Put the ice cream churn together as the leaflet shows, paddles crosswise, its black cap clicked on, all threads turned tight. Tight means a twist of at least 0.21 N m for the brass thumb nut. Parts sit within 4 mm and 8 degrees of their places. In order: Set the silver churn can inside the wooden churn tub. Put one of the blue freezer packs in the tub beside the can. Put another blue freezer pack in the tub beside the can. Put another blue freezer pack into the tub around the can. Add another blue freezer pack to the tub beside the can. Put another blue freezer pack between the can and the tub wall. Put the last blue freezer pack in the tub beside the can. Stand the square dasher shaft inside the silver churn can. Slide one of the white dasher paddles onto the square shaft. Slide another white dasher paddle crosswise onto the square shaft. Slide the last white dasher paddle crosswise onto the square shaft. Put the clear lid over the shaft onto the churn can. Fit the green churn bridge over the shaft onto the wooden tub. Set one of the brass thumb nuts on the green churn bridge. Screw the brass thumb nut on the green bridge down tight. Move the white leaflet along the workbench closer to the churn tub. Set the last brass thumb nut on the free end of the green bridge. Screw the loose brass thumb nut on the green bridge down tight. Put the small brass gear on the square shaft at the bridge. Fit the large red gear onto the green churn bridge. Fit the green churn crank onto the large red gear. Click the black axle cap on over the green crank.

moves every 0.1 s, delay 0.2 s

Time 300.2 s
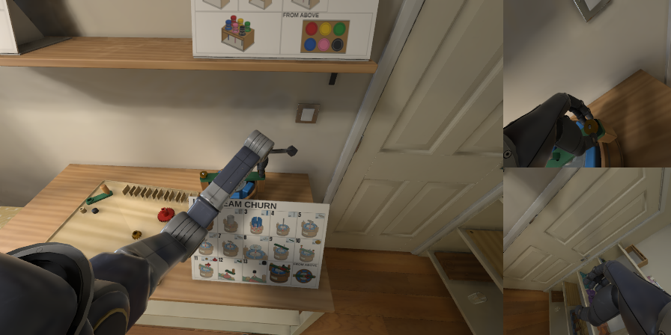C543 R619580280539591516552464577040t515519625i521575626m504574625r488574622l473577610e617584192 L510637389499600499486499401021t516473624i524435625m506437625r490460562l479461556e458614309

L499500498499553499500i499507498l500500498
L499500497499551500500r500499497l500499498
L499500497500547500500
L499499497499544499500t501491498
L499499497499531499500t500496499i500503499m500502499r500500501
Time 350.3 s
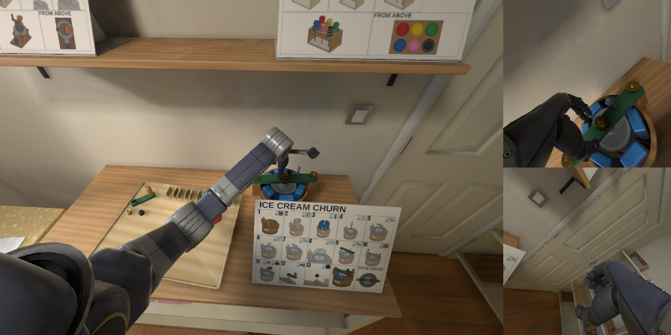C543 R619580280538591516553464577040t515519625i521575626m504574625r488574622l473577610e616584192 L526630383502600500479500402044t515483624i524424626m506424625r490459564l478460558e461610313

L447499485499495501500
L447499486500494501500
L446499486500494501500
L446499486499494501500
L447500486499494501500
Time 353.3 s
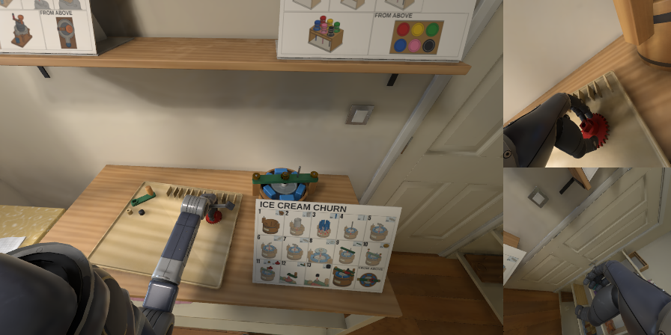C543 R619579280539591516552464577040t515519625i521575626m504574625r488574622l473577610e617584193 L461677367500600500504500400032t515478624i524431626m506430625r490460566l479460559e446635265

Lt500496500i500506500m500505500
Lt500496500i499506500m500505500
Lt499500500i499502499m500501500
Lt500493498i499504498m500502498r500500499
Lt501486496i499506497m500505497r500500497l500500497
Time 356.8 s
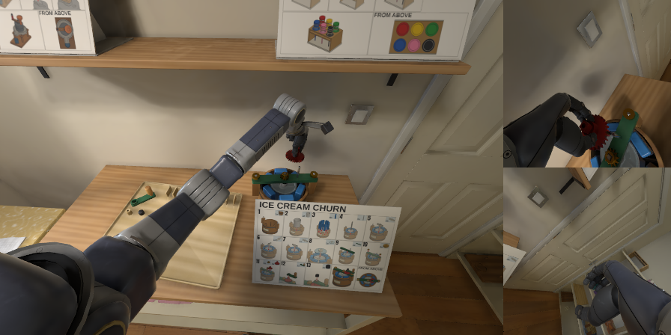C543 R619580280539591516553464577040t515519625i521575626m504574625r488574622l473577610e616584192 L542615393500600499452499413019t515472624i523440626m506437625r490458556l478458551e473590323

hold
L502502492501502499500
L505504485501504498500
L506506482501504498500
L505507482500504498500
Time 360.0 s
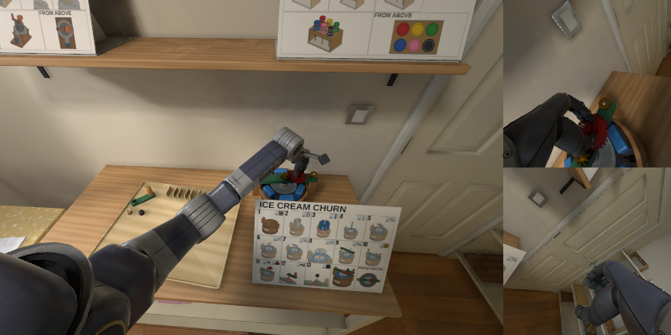C543 R619579280539591516552464577040t515519625i521575626m504574625r488574622l473577610e617584192 L546634385503600501447502415019t514473624i524440625m506437625r490457556l478458551e470604316

Lt500504500i500496500m500496500
Lt500509500i500486500m500491500r500502504l500501501
Lt501506500i500488500m500492500r500501503l501502505
Lr500502507l500501504
L499498499r500501504l500501503
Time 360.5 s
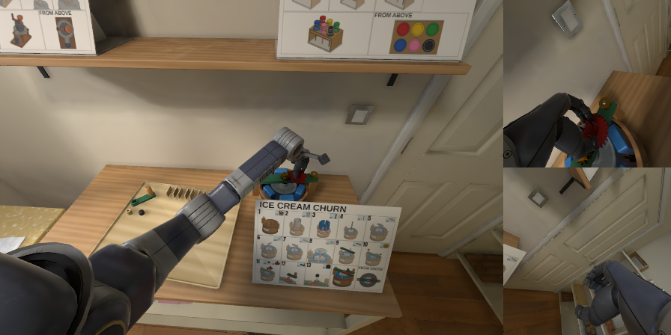C543 R619579280539591516552464577040t515519625i521575626m504574625r488574622l473577610e617584192 L546634385503600501447502415036t514480624i524429625m506428625r490458558l478459552e470604316

L499493499l500500502
L499485499r500500502
L493475500500499499500l500500502
L484468500500497500500t500499500i499501500m500501500r500500503l501501503e492491508
L469477501500494500500t500496500i499502500m500502500
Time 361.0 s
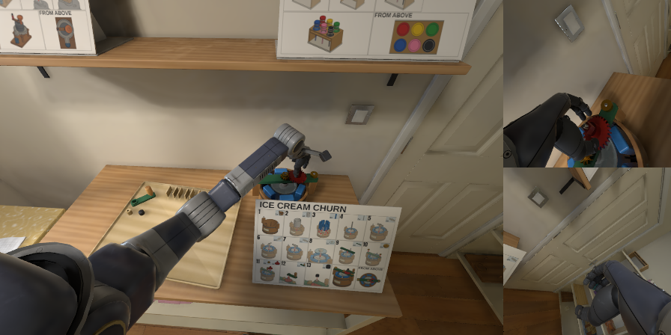C543 R619580280539591516552464577040t515519625i521575626m504574625r488574622l473577610e617584192 L546630385503600501447502415042t515482624i524424625m506425625r490460563l478460557e470603317

L455493502500491500500t500499500i500501500m500501500r500500502
L448505502499490500500t500495500i500503500m500502500r499500500
L448510502499490501500t500501500i501500500m500499500r500500501
L449512502500490501500i500499500
L449512502500490500500i500499500
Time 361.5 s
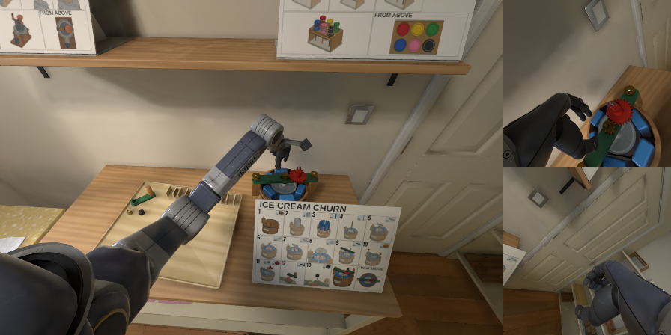C543 R619579280539591516552464577040t515519625i521575626m504574625r488574622l473577610e617584192 L525624386503600501460502408036t515478624i524427625m506427625r490460566l479461559e460606316

L449512502499490500500e477513487
L449512503499490501500e478511487
L449512503500490501500e481511486
L449512502500490501500
L449511502500490501500
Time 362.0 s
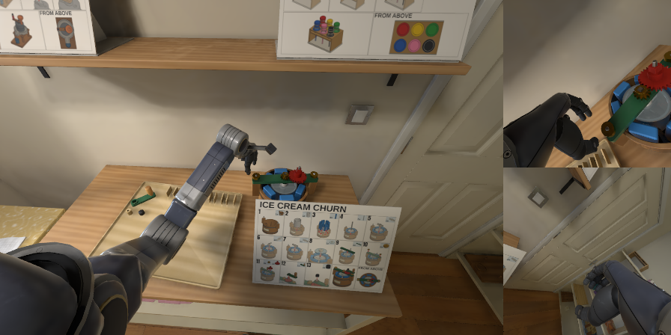C543 R619580280539591516552464577040t515519625i521575626m504574625r488574622l473577610e617584192 L497631388502600501479502402040t515481624i524426625m506425625r490460567l479461560e447615309

L450511502500490500500
L450512502500490500500
L449512503500489501500
L449511503499489501500
L449511502499490500500e487502491
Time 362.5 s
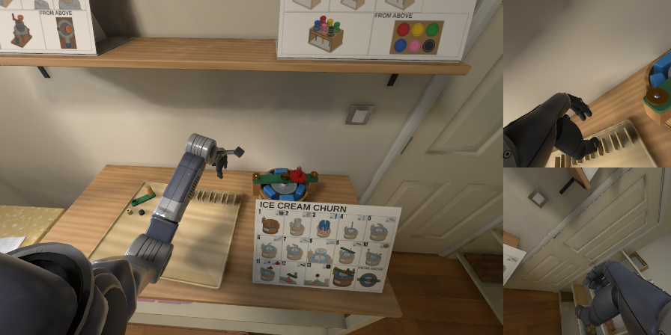C543 R619579280539591516552464577040t515519625i521575626m504574625r488574622l473577610e617584192 L469638390502600502498502400040t515481624i524426625m506425625r490460567l479461560e439621300

L449511502500490500500
L449512502500490501500
L450512502500490501500
L450512502500490500500
L450511503500490500500
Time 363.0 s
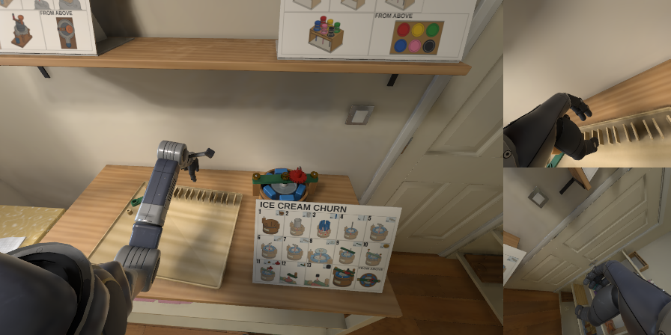C543 R619580280539591516552464577040t515519625i521575626m504574625r488574622l473577610e617584192 L441644392501600501518500402040t515481624i524426625m506425625r490460567l479461560e433623294

L450511503500490501500
L449511502500489501500
L449511502500489501500e487493502
L450511502500490500500
L450511502500490500500
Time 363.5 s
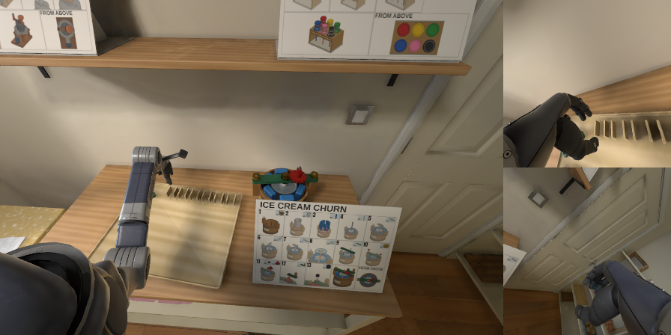C543 R619580280539591516552464577040t515519625i521575626m504574625r488574622l473577610e617584192 L413651394500600500537500407040t515481624i524426625m506425625r490460567l479461560e429622294

L452512502500490501500
L457513502501491501500
L471513501501494500500
L485513500500497500500
L495508499
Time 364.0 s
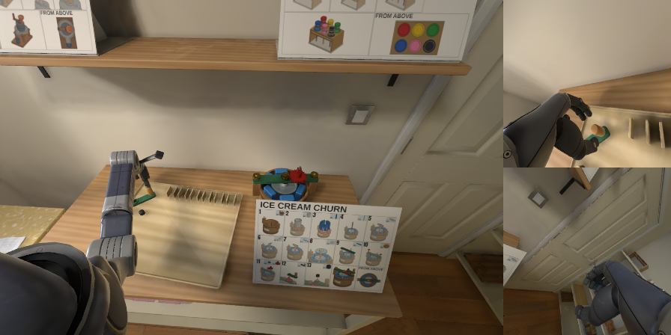C543 R619579280539591516552464577040t515519625i521575626m504574625r488574622l473577610e617584192 L388659395500600500553500415040t515481624i524426625m506425625r490460567l479461560e422616297

L499502499
hold
hold
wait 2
L501499499
hold
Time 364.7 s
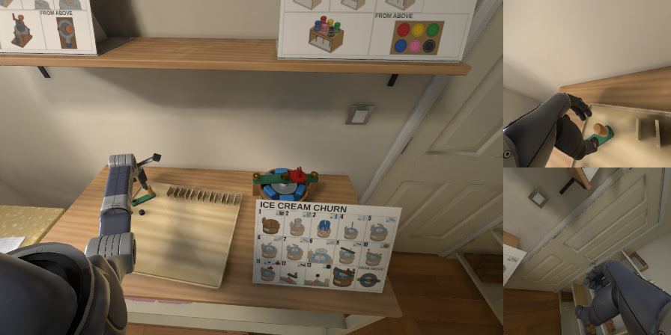C543 R619579280539591516552464577040t515519625i521575626m504574625r488574622l473577610e617584192 L385662395500600500554500416040t515481624i524426625m506425625r490460567l479461560e422615298

L501499499
hold
hold
L502505500
L503512501501500501500
L502516501
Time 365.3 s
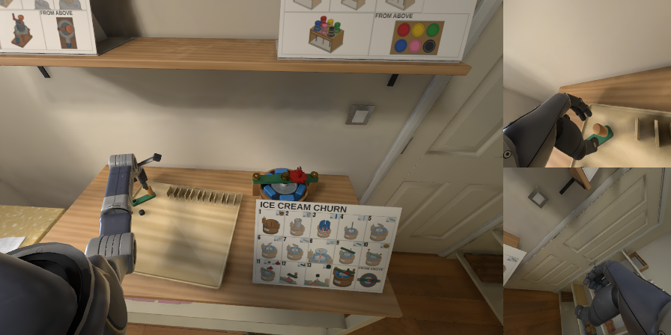C543 R619579280539591516552464577040t515519625i521575626m504574625r488574622l473577610e617584192 L386662395500600500554500416040t515481624i524426625m506425625r490460567l479461560e422615298

L501516500
L500515499
L500513498t500497500i500504500m500504500
L500507498t500496500i500505500
L500502499i500505500m500504500
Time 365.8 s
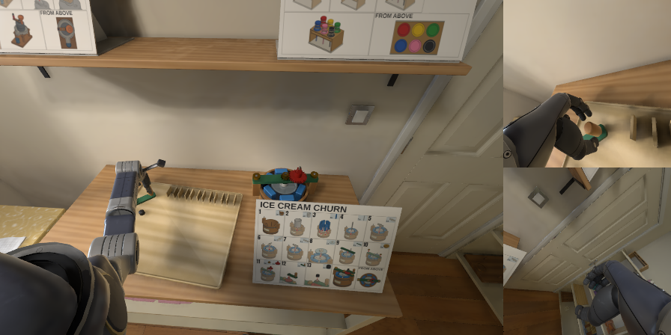C543 R619580280539591516552464577040t515519625i521575626m504574625r488574622l473577610e617584192 L386670396499600500554501416040t515481624i524426625m506425625r490460567l479461560e423615299

Lt500497500i500505500m500504500
Lt500497500i500505500m500504500
Li500505500m500504500
Lt500497500i500505500m500504500
Li500505500m500504500
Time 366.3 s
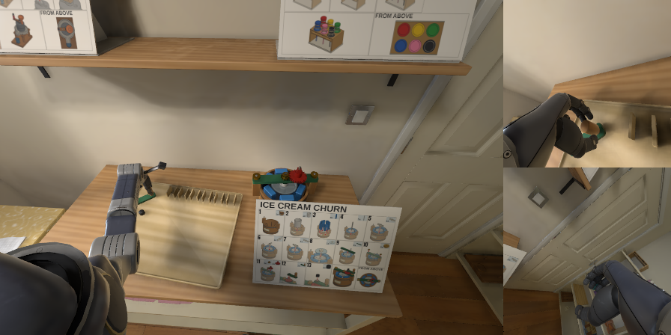C543 R619579280539591516552464577040t515519625i521575626m504574625r488574622l473577610e617584192 L387672396499600500554501416028t515476624i524434625m506432625r490460567l479461560e423616299

Lt500497500i500505500m500504500
Lt500497500i500505500m500504500
Lt500497500i500501500m500504500
Lt500499500i499502499m501500500r500500499
Lt500493498i499504498m500502498r500500498l500500499
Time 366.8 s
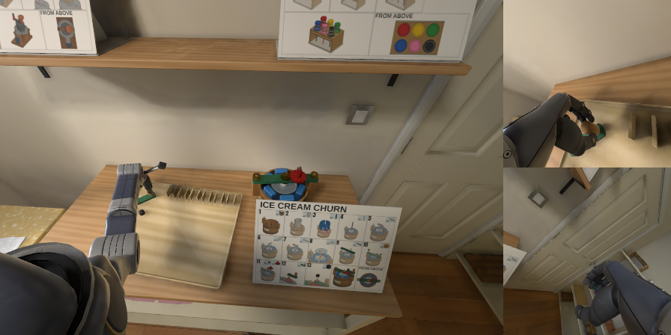C543 R619579280539591516552464577040t515519625i521575626m504574625r488574622l473577610e617584192 L386672396499600500554501416018t515473624i524441626m506438625r490460567l479461560e423616299

Lt501487496i499507497m500505497r500500497l500500497
Lt501486496i499507498m499506497r500500497l501500497
L500498499i498508498m500507498r500500497
L500491499t501487497r500500497l501499497
L500482498t501486496r500500497
L503470496500502500500r500500497l500500498
L508464492500505500500t502484495i499508497m499508496r500500497l500500498
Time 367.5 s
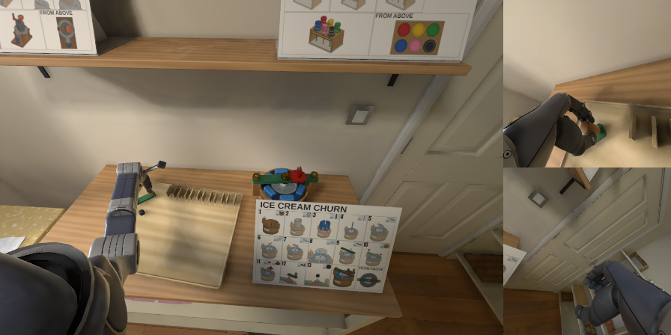C543 R619579280539591516552464577040t515519625i521575626m504574625r488574622l473577610e617584192 L387670396499600501554501416016t515471624i523442625m506439625r490460561l479461555e423616298

L520475485500511500500e499511484
L530493479499516500500r499499498l500499498
L535506478499518500500
L536511478500518499500
L536513478500518499500t502485496r500499499l500499499
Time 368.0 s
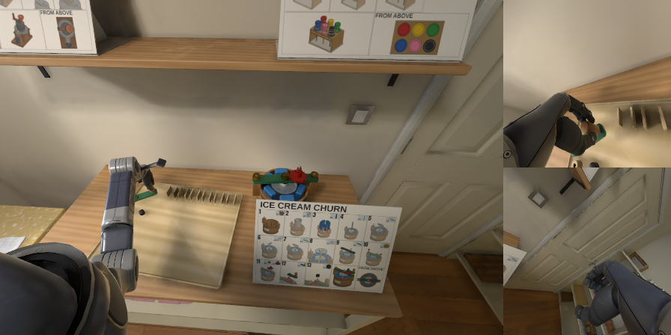C543 R619579280539591516552464577040t515519625i521575626m504574625r488574622l473577610e617584193 L396659389499600500538501407015t515471624i524442625m506439625r490459558l479460552e424621291

L533513480500517500500
L526512483499514500500
L518510488499510499500m500507497r500499499l500499500
L513509491500507499500
L510509493500505500500
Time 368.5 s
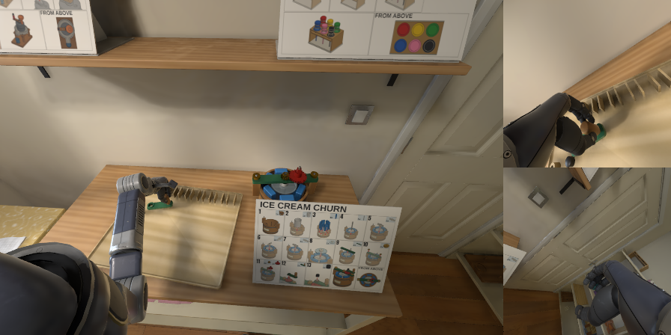C543 R619579280539591516552464577040t515519625i521575626m504574625r488574622l473577610e617584193 L414666379499600500508500400015t515471624i524443625m506439625r490459557l478459551e430629279

L505510496500503500500
L501510498
L500507498
L500502499
hold
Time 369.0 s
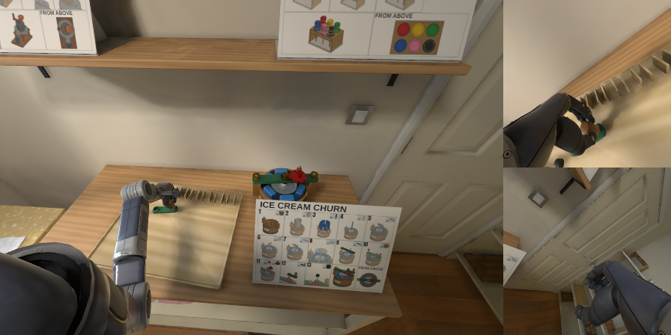C543 R619579280539591516552464577040t515519625i521575626m504574625r488574622l473577610e617584193 L417672377500600500502500400015t515471624i524443625m506439625r490458556l478458551e433631276

hold
Lt501492498i499504499m500504499
Lt500501500i500501500m500501500
Lt500501500i500498500m500498500
Lt500502500i500497500m500497500
Lt500503500i500496500m500496500
Lt500508500i500488500m500492500r500501502l500501501
Lt500508500i500487500m500490500r500503503l501502505
Lt500505500r500501506l500501503
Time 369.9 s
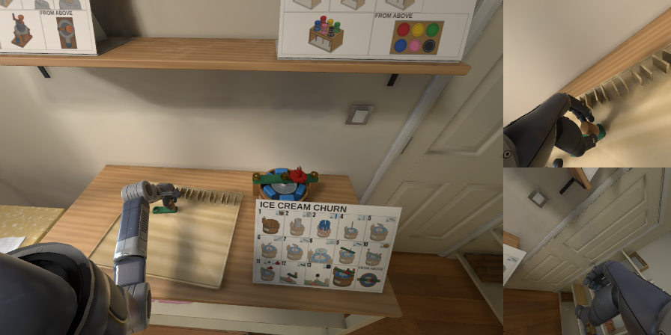C543 R619579280539591516552464577040t515519625i521575626m504574625r488574622l473577610e617584193 L417672377500600500502500400023t515475624i524438625m506435625r490458556l478458551e433631276

Lt500501500r500501504l501501505
L500494499r500500503l500501504
L499487499i499499500r500500502
L491480499r500500502l500501502
L479476498500499500500t500502500i500498500m501498500r500500502
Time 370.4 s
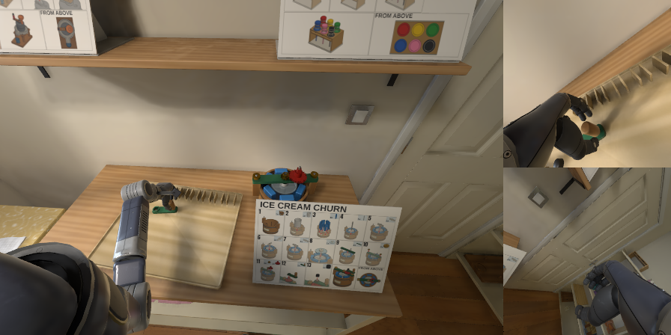C543 R619579280539591516552464577040t515519625i521575626m504574625r488574622l473577610e617584193 L417670377500600500502500400040t515481624i524426625m506426625r490460562l478461558e433631276

L469478498t500503500i500497500m501497500r500500502l501500501e483492506
L464485498500499500500r500500502
L471495498
L484505498500499500500
L494507499
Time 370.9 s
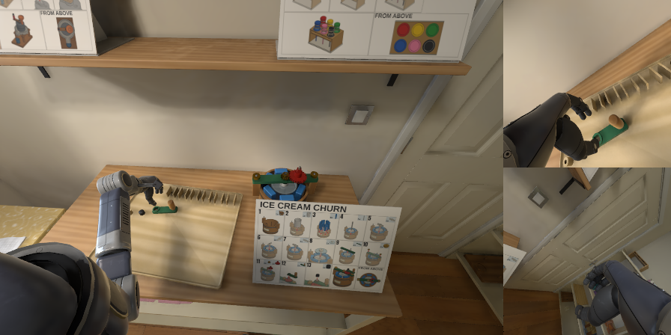C543 R619579280539591516552464577040t515519625i521575626m504574625r488574622l473577610e617584193 L403660376500600500504500400045t515483624i524423625m507423625r490460566l479461559e427628279

hold
hold
hold
L499506499
L499514499
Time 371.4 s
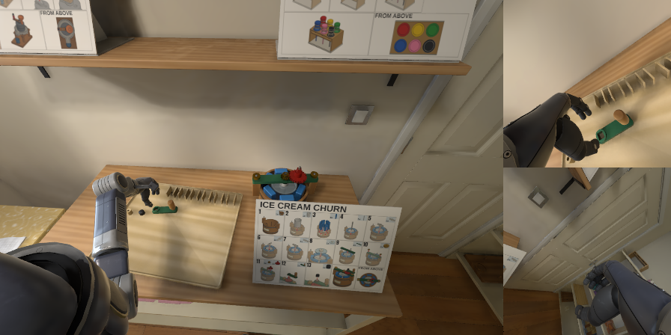C543 R619580280539591516552464577040t515519625i521575626m504574625r488574622l473577610e617584193 L401663376500600500504500400045t515483624i524423625m507423625r490460566l479461559e426627279

L499523498
L499529498
L499527498
L499522498
L500517499500500500500
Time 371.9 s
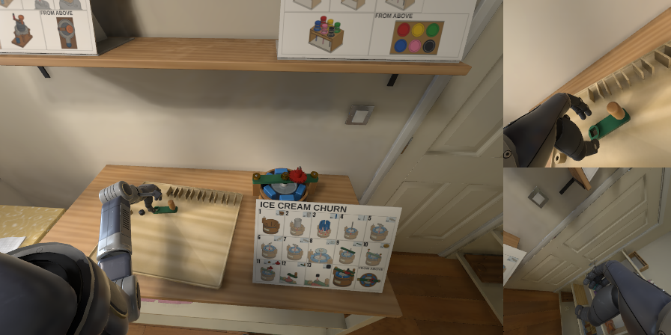C543 R619579280539591516552464577040t515519625i521575626m504574625r488574622l473577610e617584193 L401674376500600500504500400045t515483624i524423625m507423625r490460566l479461559e427628278

L500512499t500495500i500504500m500504500
L500506499i500505500m500505500
L500502499t500495500i500505500m500505500
Lt500496500i500505500m500505500
Lt500497500i500505500m500505500
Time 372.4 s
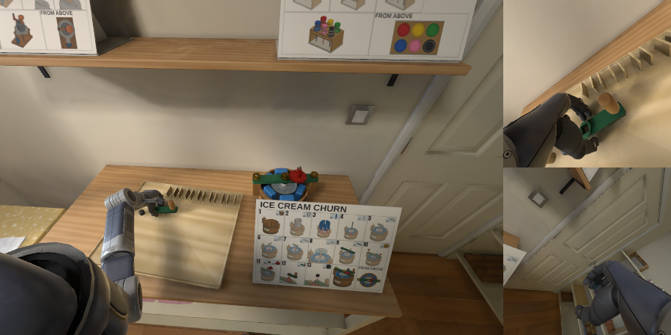C543 R619579280539591516552464577040t515519625i521575626m504574625r488574622l473577610e617584193 L401681376500600500504500400038t515479624i524426625m507427625r490460566l479461559e428628278

Lt500497500i500506500m500505500
Lt500497500i500506500m500505500
Lt500497500i500506500m500505500
Lt500501500i500507500m499500500
Lt500493499i499504499m499503499
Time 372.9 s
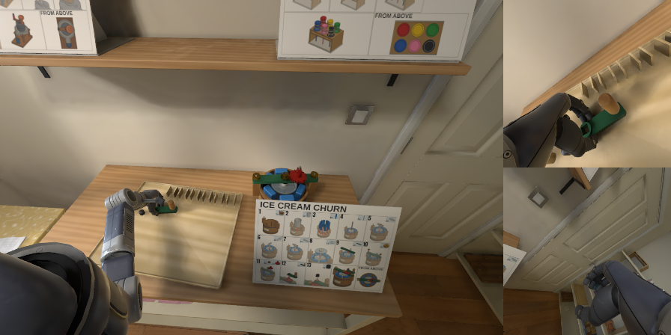C543 R619580280539591516552464577040t515519625i521575626m504574625r488574622l473577610e617584193 L401681376500600500504500400028t515476624i524433626m507433626r490460566l479461559e428628278

Lt502479494i498509496m499509496r500499498l500500498
Lt503467489i498514495m500515494r500500497
Lt504467487i498516494m500515493r500500497l501500497
Lt504467487i498517494m499516493r500500497
Lr500500497l501499498
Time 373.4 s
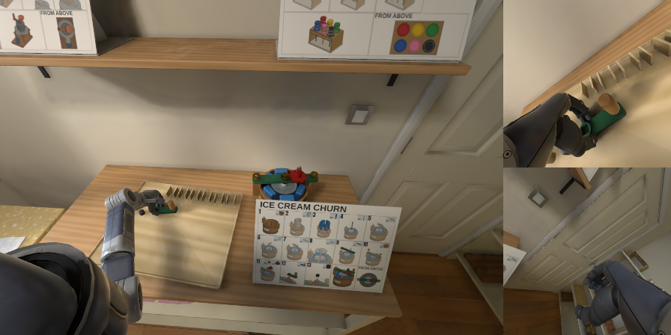C543 R619580280539591516552464577040t515519625i521575626m504574625r488574622l473577610e617584193 L401681376500600500504500400024t515474624i524435625m507435625r490460564l479461558e428629278

Lr500500497l500500498
L499500499500501500500r500500497l500500498
hold
Lr500499497l500499498
L500499500
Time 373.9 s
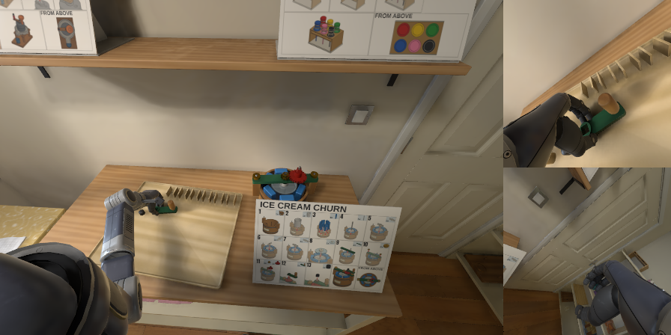C543 R619580280539591516552464577040t515519625i521575626m504574625r488574622l473577610e617584193 L400681376500600500503500400024t515473624i524435625m505435625r491460559l479460554e428628278

L500492500
L500483499r499499499l500499498
L499469499
L501458500
L509452501t503468487r500498499
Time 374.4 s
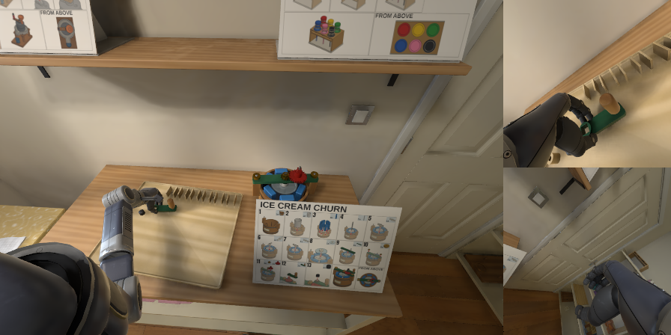C543 R619579280539591516552464577040t515519625i521575626m504574625r488574622l473577610e617584193 L401676375500600500503500400024t515473624i524435625m505435625r490459557l479459552e428628278

L519454503e495496506
L531463507e498497507
L540472509e503498509
L546479510e507499510
L549484510e508499511
